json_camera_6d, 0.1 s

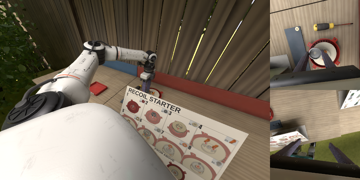R 363 116 104, 0 77 63, 59 51 -63, 128. L 84 7 690, -3 78 62, 58 -50 65, 54. Base. Head 54 39. Camera 519, 0 -77 -63
{"right": {"position": [0.363, 0.116, 0.104], "rotation": [0.810, -0.372, 0.454, 0.587, 0.512, -0.628], "gripper": 0.128}, "left": {"position": [0.084, 0.007, 0.690], "rotation": [-0.817, -0.377, 0.437, 0.577, -0.496, 0.650], "gripper": 0.054}, "base": [0.000, 0.000, 0.000], "head": [0.944, 0.685]}

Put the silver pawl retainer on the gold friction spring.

{"right": {"position": [0.363, 0.116, 0.104], "rotation": [0.810, -0.371, 0.454, 0.587, 0.512, -0.627], "gripper": 0.128}, "left": {"position": [0.118, 0.000, 0.705], "rotation": [-0.816, -0.377, 0.439, 0.578, -0.503, 0.643], "gripper": 0.049}, "base": [0.000, 0.000, 0.000], "head": [0.944, 0.685]}
